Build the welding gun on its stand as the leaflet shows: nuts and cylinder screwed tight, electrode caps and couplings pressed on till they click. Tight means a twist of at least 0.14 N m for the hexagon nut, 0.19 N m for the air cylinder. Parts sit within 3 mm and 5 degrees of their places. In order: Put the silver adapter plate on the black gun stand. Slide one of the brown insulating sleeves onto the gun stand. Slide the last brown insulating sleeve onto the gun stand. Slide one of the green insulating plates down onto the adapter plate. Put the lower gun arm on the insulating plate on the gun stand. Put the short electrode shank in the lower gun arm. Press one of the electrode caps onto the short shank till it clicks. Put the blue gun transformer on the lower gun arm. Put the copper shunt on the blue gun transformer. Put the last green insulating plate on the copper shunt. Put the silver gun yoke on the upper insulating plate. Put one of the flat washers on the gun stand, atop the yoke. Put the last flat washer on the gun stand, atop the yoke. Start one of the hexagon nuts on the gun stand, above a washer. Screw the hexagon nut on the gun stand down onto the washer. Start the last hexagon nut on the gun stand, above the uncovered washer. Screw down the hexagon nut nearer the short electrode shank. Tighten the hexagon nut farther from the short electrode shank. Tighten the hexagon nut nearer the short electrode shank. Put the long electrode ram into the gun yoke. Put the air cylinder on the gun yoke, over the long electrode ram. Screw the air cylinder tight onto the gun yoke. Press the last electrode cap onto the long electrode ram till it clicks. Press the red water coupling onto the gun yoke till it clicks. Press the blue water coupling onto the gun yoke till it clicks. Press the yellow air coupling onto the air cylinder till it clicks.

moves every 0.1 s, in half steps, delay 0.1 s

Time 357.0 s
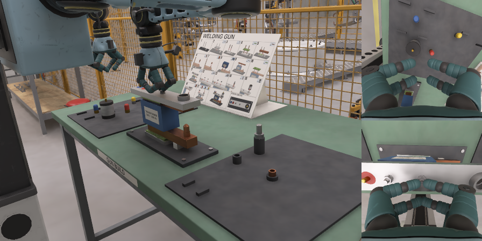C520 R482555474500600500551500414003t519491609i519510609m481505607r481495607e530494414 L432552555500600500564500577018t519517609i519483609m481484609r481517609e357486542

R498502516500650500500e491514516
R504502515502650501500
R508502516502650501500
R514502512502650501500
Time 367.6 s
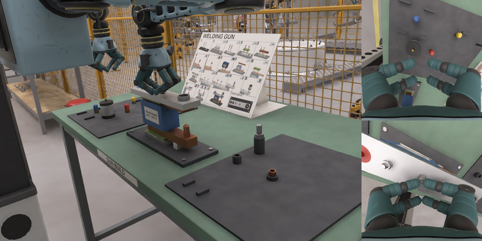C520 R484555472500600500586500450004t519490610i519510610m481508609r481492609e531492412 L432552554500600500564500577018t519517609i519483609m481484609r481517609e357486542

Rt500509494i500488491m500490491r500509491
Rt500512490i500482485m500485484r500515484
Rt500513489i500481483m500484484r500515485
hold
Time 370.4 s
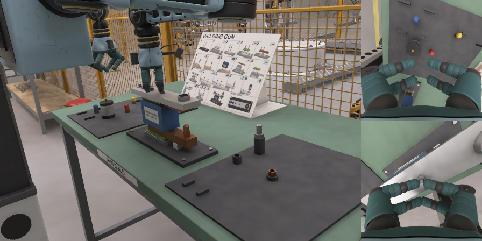C520 R481556476500600500501500400004t519490609i519510609m481505607r481495606e529496416 L432552555500600500564500577018t519517609i519483609m481484609r481517609e357486542

R508500503500562500500
R510500503502562501500
R512500501502562501500
R514500500502562501500
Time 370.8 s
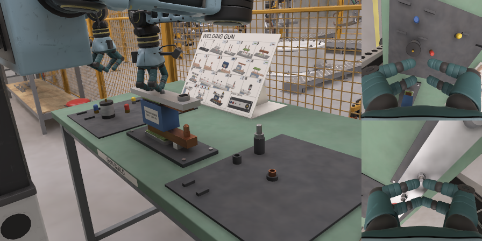C520 R481556478500600499471500404003t519490609i519509609m481505607r481495606e528498417 L431552555500600500564500577018t519517609i519483609m481484609r481517609e357486542

R516500499500560500500
R517500497500560500500
R518500496501562498500
R520500492501562498500e501498498
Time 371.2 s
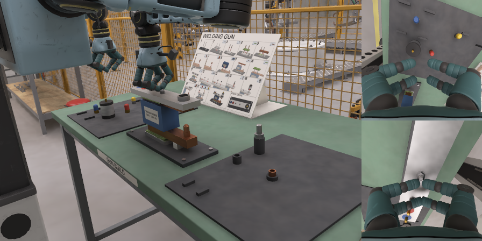C520 R481556480500600500437500422002t519490609i519508609m481505607r481495606e528499418 L431552555500600500564500577018t519517609i519483609m481484609r481517609e357486543

R518500488500562500500t500513490i500489492m500485487r500515487e502498497
R518498486500562500500t500512490i500490492m500485486e502504494
R519498484500562500500e500506497
R518500481500562500500t500512490i500489491e501510491
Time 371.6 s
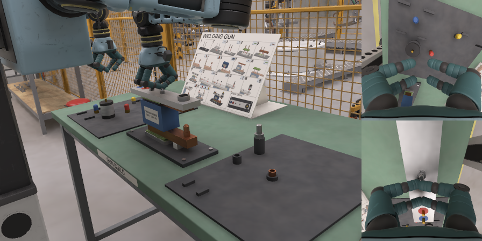C520 R483556483500600500414500449000t519492608i519502604m481505607r481495606e528499418 L431552555500600500564500577018t519517609i519483609m481484609r481517609e357486542

R517500480500560500500
R518498478500560500500m500484486
R517498476500558500500
R513500475500542500500i500488490
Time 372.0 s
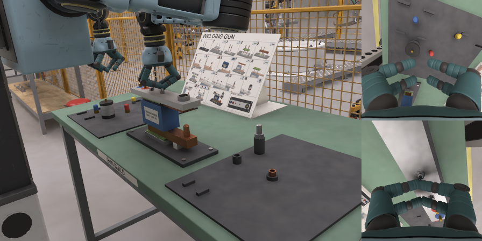C520 R485556484500600500402500482000t519493608i519502605m481505607r481495607e528501418 L432552556500600500564500577018t519517609i519483609m481484609r481517609e357486542

Ri500488490
Rt500506494i500493495m500490491r500510492
Rt500497498i500505501m500502498r500498498
Rt500490501i500513504m500511502r500489502
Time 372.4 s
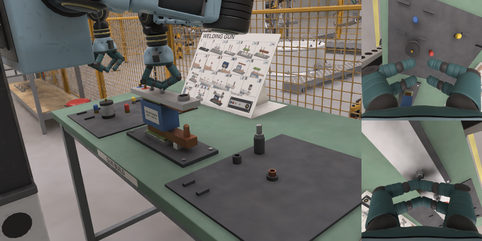C520 R486556484500600500400500500000t519494608i519503605m481504607r481495607e528502417 L432552556500600500564500577018t519517609i519483609m481484609r481517609e357486542

Rt500489501i500513504m500512501r500489502
Rt500488502m500510502
Rt500488502
R504500488t500493502
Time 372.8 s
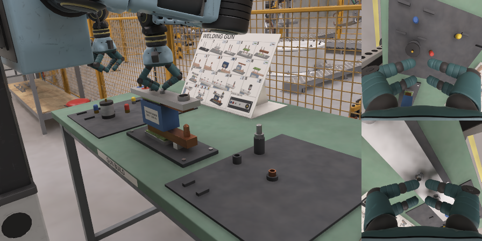C520 R486556482500600498400500500012t519486608i519514608m481515609r481485609e528502416 L432552555500600500564500576018t519517609i519483609m481484609r481517609e357486542

Rt500500501
Rt500503500
hold
hold
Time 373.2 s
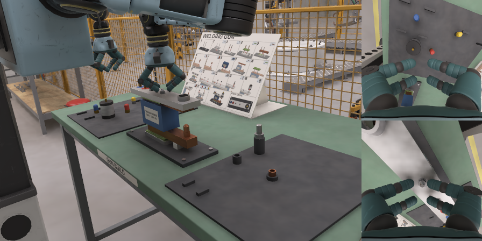C520 R487556481500600499400500500019t519481610i519516609m481517609r481484609e528502416 L432552554500600500564500576018t519517609i519483609m481484609r481517609e357486542

R501498491503500500500
hold
hold
hold
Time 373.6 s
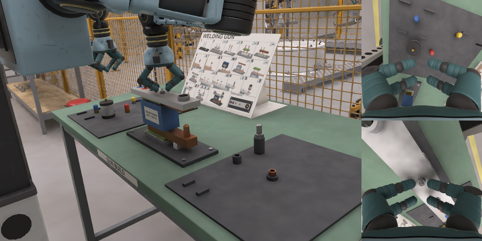C520 R486556480500600500400500500018t519483609i519516609m481517609r481484609e528502416 L432551554500600501564500577018t519517609i519483609m481484609r481517609e357486542

hold
hold
R500498497
hold
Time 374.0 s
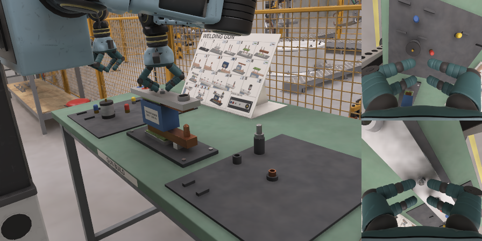C520 R486556481500600500400500500018t519483609i519516609m481517609r481484609e528502416 L432552555500600500564500577018t519517609i519483609m481484609r481517609e357486542

hold
R498500499
hold
hold
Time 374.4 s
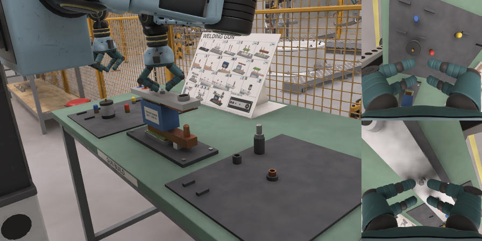C520 R486556481500600500400500500018t519483609i519516609m481517609r481484609e528502416 L432552554500600500564500577018t519517609i519483609m481484609r481517609e357486542

hold
R498490496
R498482496500498500500
R498466496500488500500
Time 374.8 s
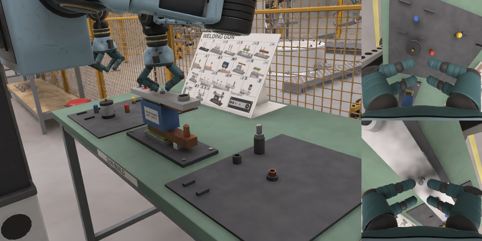C520 R486555481500600500400500500018t519483609i519516609m481517609r481484609e528502416 L432552554500600500564500577018t519517609i519483609m481484609r481517609e357486542

R497458498500472500500
R493464500500442500500
R490482500500412500500
R487494501500392500500
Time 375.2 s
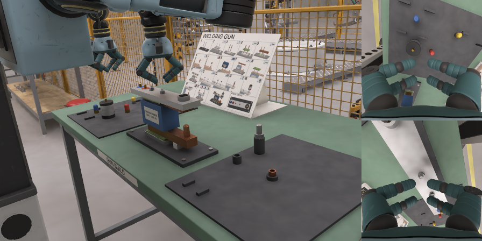C520 R486550481500600500401500485018t519483609i519516609m481517609r481483609e528499417 L432552554500600500564500577018t519517609i519483609m481484609r481517609e357486542

R486500502500384500500
R486502502500382500500
R486502502500380500500
R486502500500380500500
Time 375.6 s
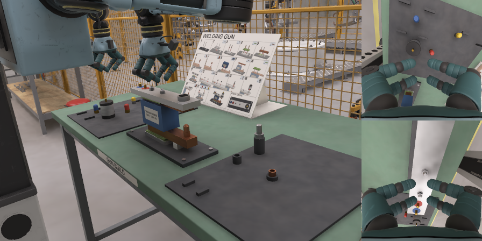C520 R483549482500600500437500422018t519483609i519516609m481517609r481483609e528497419 L432552554500600500564500577018t519517609i519483609m481484609r481517609e357486542

R486502500500380500500
R487502501500380500500
R487502501500380500500
R484502501502380501500
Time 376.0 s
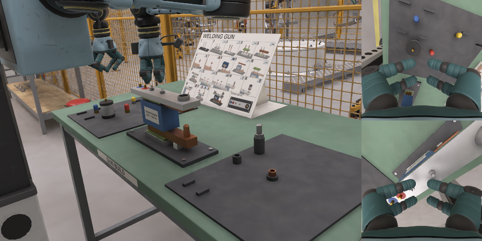C520 R481550483500600499503499400018t519483609i519516609m481517609r481483609e527495421 L432552554500600500564500577018t519517609i519483609m481484609r481517609e357486542

R484502501502380501500
R484500501502380501500
R487502501501382498500
R487506501501384498500
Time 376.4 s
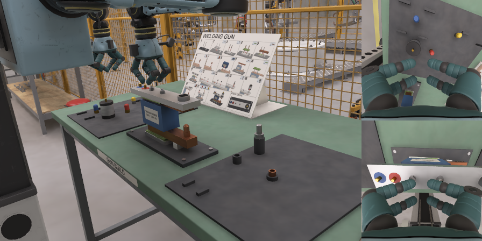C520 R478550483500600500567500426018t519483609i519516609m481517609r481483609e526493423 L432552554500600500564500577018t519517609i519483609m481484609r481517609e357486542

R487512501500394500500
R490522500500422500500
R494532498500454500500
R497526498502480501500
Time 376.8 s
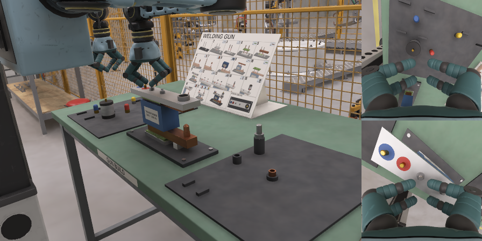C520 R477552484501600500595499470018t519483609i519516609m481517609r481483609e525492425 L432552554500600500564500577018t519517609i519483609m481484609r481517609e357486542

R500514497t500505500i500496500m500495500r500505500
hold
Rt500505500i500495500m500495500r500505500
Rt500505500i500495500m500495500r500505500
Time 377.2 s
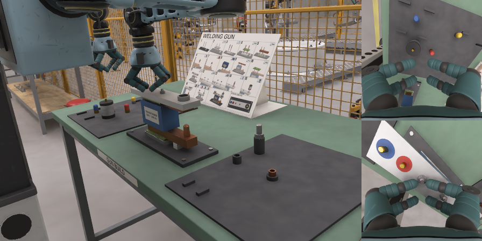C520 R477556484500600500598500478011t519487609i519514609m481513609r481487609e525494425 L432552554500600500564500577018t519517609i519483609m481484609r481517609e357486542

Rt500505500i500496500m500495500r500505500
Rt500505500m500495500r500505500
Rt500500499i500501500m500495500r500505500
Rt500501500i500499500m500499500r500501500
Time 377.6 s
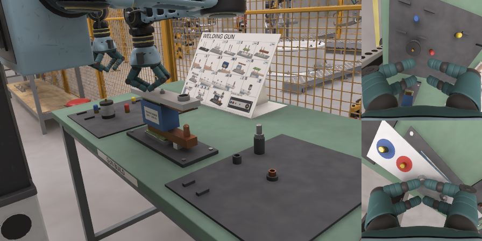C520 R477556484500600500598500478004t519491610i519511609m481509609r481492609e525494425 L432552554500600500564500577018t519517609i519483609m481484609r481517609e357486542

Rt500505496i500492494m500494495r500506495
Rt500510492i500485488m500488488r500512488
Rt500513489i500481483m500484483r500516483
Rm500485486r500515486
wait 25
R500500497500502500500
R497500498500516500500
R494500498500530500500
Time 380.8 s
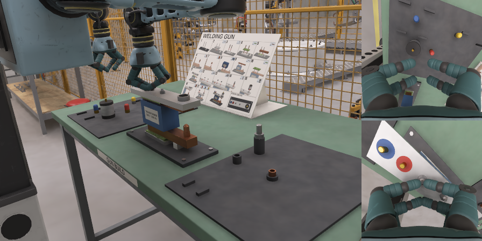C520 R477556484500600500598500478003t519491609i519511609m481505606r481495606e525494425 L432552554500600500564500577018t519517609i519483609m481484609r481517609e357486542

R493500500500542500500
R493500500500546500500
R493500500500548500500
R493500500500548500500
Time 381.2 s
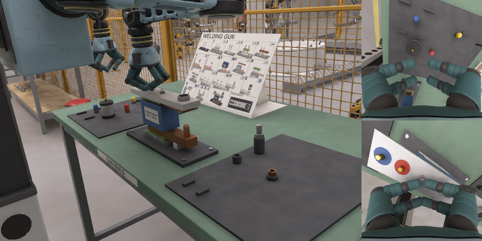C520 R476556484500600500591500459003t519491609i519511609m481505606r481495606e525494426 L432552554500600500564500577018t519517609i519483609m481484609r481517609e357486542

R494500501500548500500
R494500501500548500500
R494500501500548500500
R494500501500548500500
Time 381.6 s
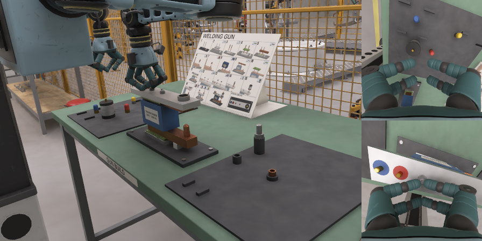C520 R474556485500600500576500436003t519491609i519511609m481505606r481495606e524495427 L432552555500600500564500577018t519517609i519483609m481484609r481517609e357486542

R496500502502550501500
R496500502502546501500
R497500500500534500500
Rt500510492i500485487m500489491r500511491
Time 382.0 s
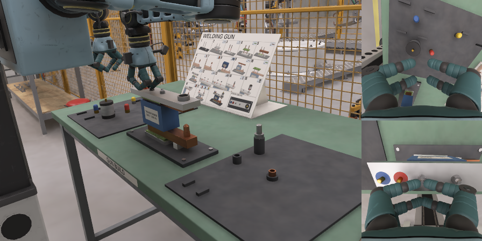C520 R473556486500600500556500417003t519491609i519511609m481505606r481495606e523496428 L432552555500600500564500577018t519517609i519483609m481484609r481517609e357486542

R501500496500508500500t500504497i500494496m500496497r500504497
Rt500499500i500501500m500501500r500499500
Rt500497500i500503500m500503500r500497500
Rt500495500i500506500m500505500r500495500
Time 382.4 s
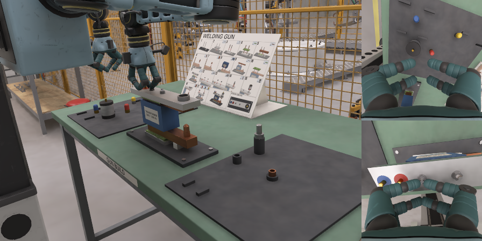C520 R473556486500600500549500413004t519491609i519511609m481506607r481494607e523497428 L432552555500600500564500577018t519517609i519483609m481484609r481517609e357486542

Rt500492500i500508500m500508501r500491501
Rt500492500i500504500m500508502
Rt500496500r500493502
Rt500500499m500504501
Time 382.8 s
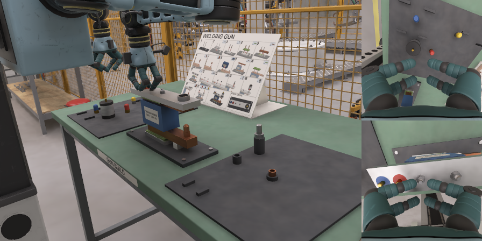C520 R474556486500600500549500413018t519483609i519517609m481513608r481487608e523497428 L432552554500600500564500577018t519517609i519483609m481484609r481517609e357486542

Rt500501500
Rt500501500
hold
hold
R501500496500482500500
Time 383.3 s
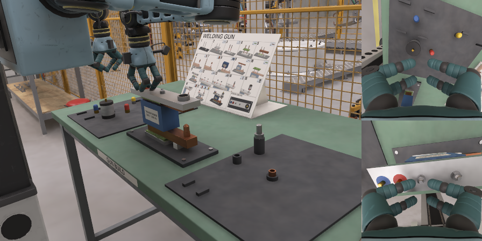C520 R473556486500600500549500413018t519483609i519517609m481517609r481483609e523497428 L432552554500600500564500577018t519517609i519483609m481484609r481517609e357486542

R502500494500468500500t500505500i500495500m500495500r500505500
R502500494500470500500
R502498494t500505500i500495500r500505500
Rt500505500i500495500m500495500r500505500
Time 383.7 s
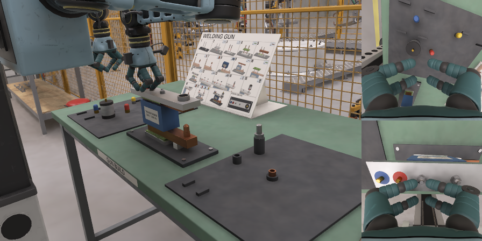C520 R474556486500600500561500421011t519487609i519513609m481513609r481487609e523496427 L432552554500600500564500577018t519517609i519483609m481484609r481517609e357486542

Rt500505500i500495500m500495500r500505500
Rt500505500i500495500m500495500r500505500
Rt500499500i500499500m500495500r500505500
Rt500501499m500497500r500502500
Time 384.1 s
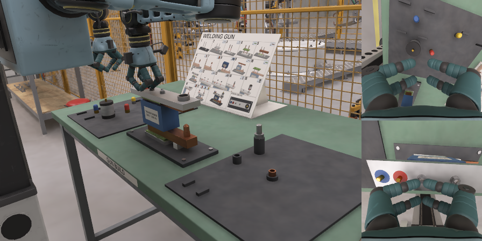C520 R474555486500600500562500421003t519491610i519510610m481508609r481492609e523496427 L432552555500600500564500577018t519517609i519483609m481484609r481517609e357486542

Rt500506495i500492493m500494495r500506495
Rt500511492i500485488m500488489r500512489
Rt500514488i500481482m500484483r500516483
Rm500485485r500515485
Rm500486486
Rm500486487r500514487
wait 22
R500500497500502500500
R498500499500516500500
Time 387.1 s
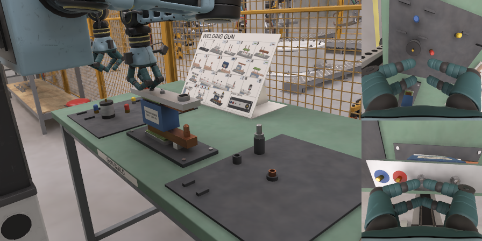C520 R474556486500600500562500422003t519490609i519509609m481505606r481495607e523496427 L432552554500600500564500577018t519517609i519483609m481484609r481517609e357486542

R497500500500530500500
R496500502500542500500
R497500505502548501500
R497500505502550501500
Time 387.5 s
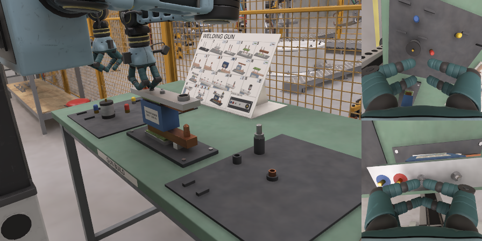C520 R473556486500600500548500412003t519490609i519510609m481505606r481495607e523497428 L432552555500600500564500577018t519517609i519483609m481484609r481517609e357486542

R499500504502550501500
R499500504500548500500
R501500506500548500500
R504500505500550500500
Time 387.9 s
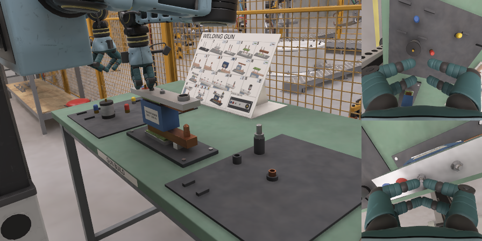C520 R472556487500600500522500403004t519490610i519510610m481505606r481495607e522498429 L432552555500600500564500577018t519517609i519483609m481484609r481517609e357486542

R504500505500550500500
R507500505500550500500
R508500503500546500500
R510500500502534501500
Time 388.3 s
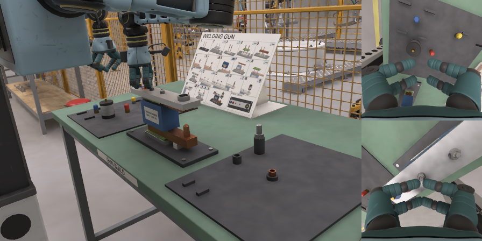C520 R472556489500600500498500400003t519490609i519509610m481505606r481495607e521499430 L431552555500600500564500577018t519517609i519483609m481484609r481517609e357486542

Rt500511492i500485487m500489491r500511491
Rt500504497i500495496m500496497r500504497
Rt500499500i500502500m500501500r500499500
Rt500497500i500504500m500503500r500497500
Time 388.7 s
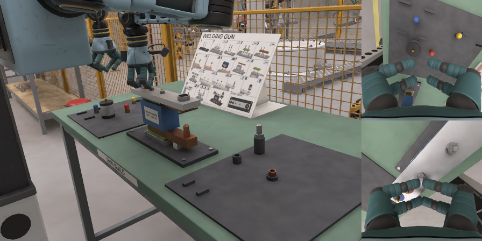C520 R471556490500600500484500401002t519490609i519509610m481506607r481495607e521499430 L431552555500600500564500577018t519517609i519483609m481484609r481517609e357486543

Rt500494500i500506500m500505500r500495500
R503500495t500492500i500509500m500509501r500491501
Rt500492499i500506499
Rt500497499m500506501r500493501
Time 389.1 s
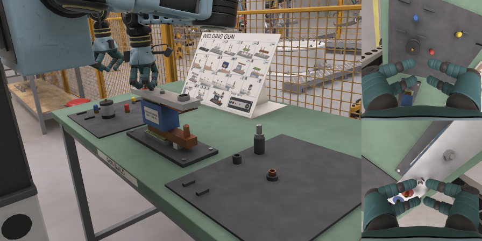C520 R474556489500600500483500401016t519483609i519515610m481512608r481488608e521499429 L433551554500600501564500576018t519517609i519483609m481484609r481517609e357486542

Rt500501500i500501500r500496501
hold
Rm500501500
hold
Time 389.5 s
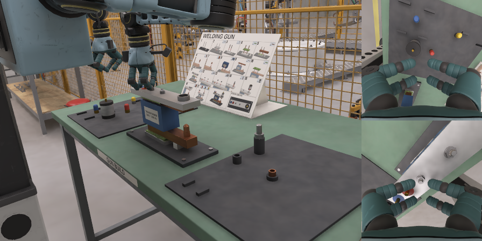C520 R473556489500600500483500401019t519483609i519517609m481516608r481483609e521499429 L432552555500600500564500577018t519517609i519483609m481484609r481517609e357486542

Rm500501501
hold
hold
R500492497
R500482497
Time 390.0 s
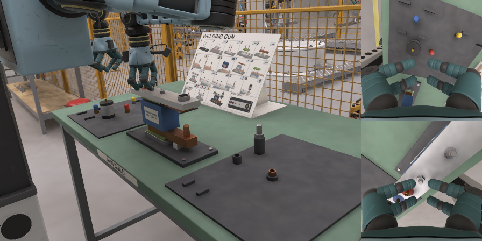C520 R473556489500600500483500401018t519483609i519517609m481517609r481483609e521499429 L432552554500600500564500577018t519517609i519483609m481484609r481517609e357486542

R501464496
R503452492500496500500
R508452481500486500500
R516462470500476500500
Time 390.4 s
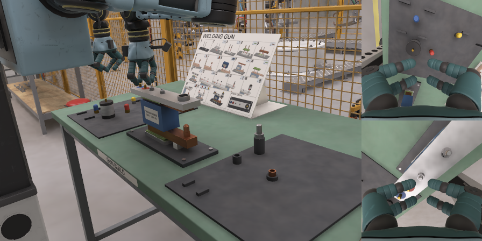C520 R473551489500600500483500401018t519483609i519517609m481517609r481483609e522497429 L432552554500600500564500577018t519517609i519483609m481484609r481517609e357486542

R525486454498462499500
R533508443498452499500
R535526437498448499500
R533536440500450500500
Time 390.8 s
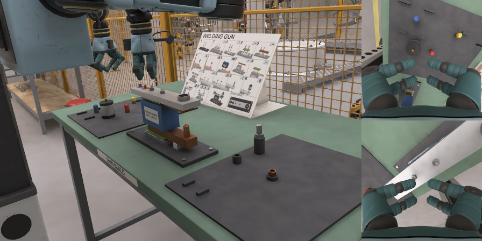C520 R477547483500600500503500400018t519483609i519517609m481517609r481483609e526495424 L432552554500600500564500577018t519517609i519483609m481484609r481517609e357486542

R523542457500464500500
R513540475500480500500
R505528489
Rt500505500i500495500m500495500r500505500
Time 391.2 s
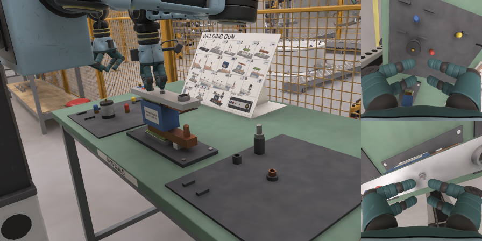C520 R481554475500600501526501403018t519483609i519517609m481517609r481483609e529497415 L432551554500600500564500577018t519517609i519483609m481484609r481517609e357486542

R500504497500498500500
Rt500505500i500495500m500495500r500505500
Rt500505500i500495500m500495500r500505500
Rt500505500i500495500m500495500r500505500
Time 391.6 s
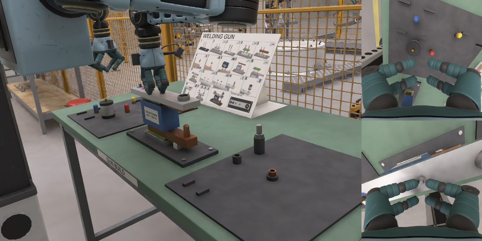C520 R482556475500600500527500404011t519487609i519514609m481513609r481487609e529498415 L432552555500600500564500577018t519517609i519483609m481484609r481517609e357486542

Rt500500499i500495500m500495500r500505500
Rt500499499i500500499m500495499r500505500
Rt500501499i500499499m500499499r500501500
Rt500507496i500492494m500494494r500506495
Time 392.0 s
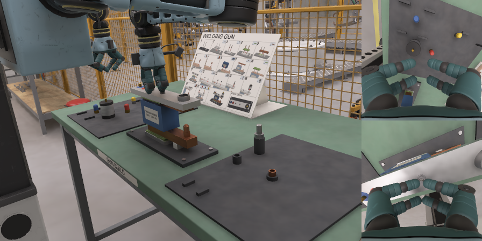C520 R482556475500600500527500404005t519489609i519510610m481508609r481493609e529498415 L432552554500600500564500577018t519517609i519483609m481484609r481517609e357486542

Ri500491494m500493494r500506494
Rr500506494
Rt500507495i500491493r500506495
Ri500490493m500493495
Rr500507495
Rt500508495i500489492
Rt500508494i500488491m500492494r500508494
hold
Rt500509493i500487490m500491493r500509493
hold
Rt500510493i500486489m500490492r500510492
hold
Rt500510492i500485488m500489491r500511491
hold
